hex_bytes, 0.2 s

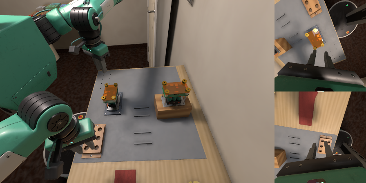R -192 418 138, 1 100 0, -94 1 -35, 28. L -187 365 469, 0 100 -1, -80 1 60, 28. Base. Camera 592, -5 75 66, 100 7 0

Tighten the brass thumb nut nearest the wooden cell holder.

800800800800800800BF862E91877B800800800BF7800800800
